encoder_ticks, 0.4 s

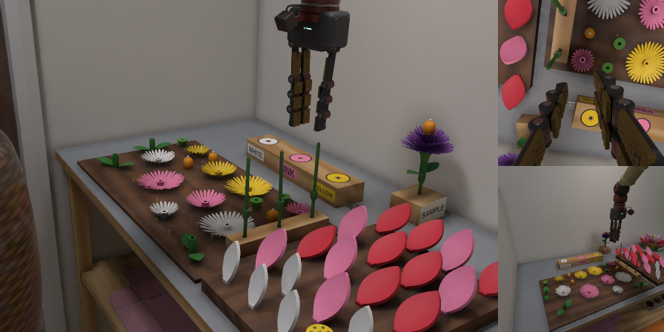R joints 23 30 21 82 1 47 -17, 622 -254 203, -1 1 -100, 12 99 1, 32. Torso joints 267. Camera -208 -734 489, 75 55 -37, 60 -80 3
2315,2394,2288,2978,2055,2588,1854,32,267

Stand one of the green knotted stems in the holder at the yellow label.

2346,2490,2307,2919,2048,2521,1849,32,267
